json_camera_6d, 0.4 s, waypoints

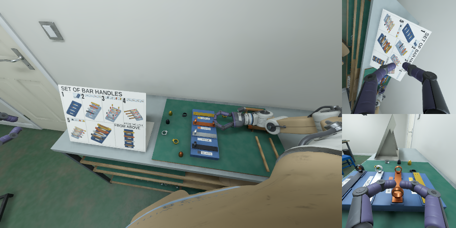R 224 31 666, -97 3 26, 15 -74 65, 6, tips 0 -14 129, 0 9 128. L -439 30 345, 22 -10 97, -33 -94 -2, 14, tips 0 16 146, 0 -15 147. Base. Head -26 49. Camera 1410, 0 -66 -75
{"right": {"position": [0.224, 0.031, 0.666], "rotation": [-0.212, -0.669, -0.712, 0.149, -0.742, 0.653], "gripper": 0.006, "thumb": [0.000, -0.014, 0.129], "index": [0.000, 0.009, 0.128]}, "left": {"position": [-0.439, 0.030, 0.345], "rotation": [-0.917, 0.320, 0.236, -0.334, -0.942, -0.020], "gripper": 0.014, "thumb": [0.000, 0.016, 0.146], "index": [0.000, -0.015, 0.147]}, "base": [0.000, 0.000, 0.000], "head": [-0.452, 0.850]}

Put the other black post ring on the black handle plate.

{"right": {"position": [0.219, 0.008, 0.642], "rotation": [-0.246, -0.600, -0.761, 0.123, -0.798, 0.589], "gripper": 0.035, "thumb": [0.000, -0.027, 0.130], "index": [0.000, 0.025, 0.131]}, "left": {"position": [-0.439, 0.031, 0.343], "rotation": [-0.917, 0.321, 0.236, -0.335, -0.942, -0.021], "gripper": 0.014, "thumb": [0.000, 0.016, 0.146], "index": [0.000, -0.015, 0.147]}, "base": [0.000, 0.000, 0.000], "head": [-0.451, 0.850]}
